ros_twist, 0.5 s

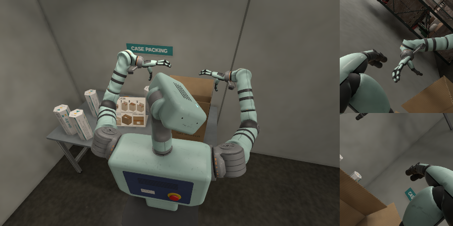R 548 -162 671, 21 54 -82, 28 77 57, 81, tips 13 -31 89, 18 110 90, 4 111 91. L 456 107 751, 11 -57 -82, -14 81 -58, 81, tips 13 31 89, 18 -110 90, 4 -111 91. Base. Camera -346 -84 1157, 76 13 -64, 17 -99 0

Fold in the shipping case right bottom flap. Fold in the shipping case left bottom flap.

right_twist: {linear: {x: 0.013, y: 0.002, z: -0.005}, angular: {x: 0.00, y: 0.01, z: 0.00}}
right_gripper: {position: 0.081}
right_thumb: {thumb_x: 0.000, thumb_y: 0.000, thumb_z: 0.000}
right_index: {index_x: 0.000, index_y: 0.000, index_z: 0.000}
right_middle: {middle_x: 0.000, middle_y: 0.000, middle_z: 0.000}
left_twist: {linear: {x: 0.013, y: 0.002, z: -0.004}, angular: {x: 0.00, y: 0.01, z: 0.00}}
left_gripper: {position: 0.081}
left_thumb: {thumb_x: 0.000, thumb_y: 0.000, thumb_z: 0.000}
left_index: {index_x: 0.000, index_y: 0.000, index_z: 0.000}
left_middle: {middle_x: 0.000, middle_y: 0.000, middle_z: 0.000}
cmd_vel: {linear: {x: 0.174, y: 0.006}, angular: {z: 0.218}}
